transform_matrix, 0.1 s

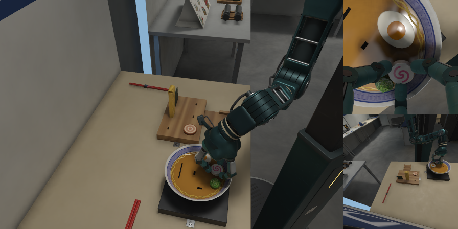R -24 349 120, 1 0 -100, -41 -91 0, 30, tips 0 -23 152, 21 12 152, -20 11 152. Base. Camera -349 635 729, 66 -30 -69, -43 -90 -2
matrix: 0.912 -0.410 0.008 -0.024 -0.410 -0.912 -0.002 0.349 0.008 -0.002 -1.000 0.120; gripper: 0.030; thumb: 0.000 -0.023 0.152; index: 0.021 0.012 0.152; middle: -0.020 0.011 0.152
base: 0.000 0.000 0.000

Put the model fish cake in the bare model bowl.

matrix: 0.912 -0.410 0.007 -0.024 -0.410 -0.912 -0.002 0.349 0.007 -0.001 -1.000 0.114; gripper: 0.015; thumb: 0.000 -0.008 0.146; index: 0.004 -0.001 0.143; middle: -0.004 0.002 0.144
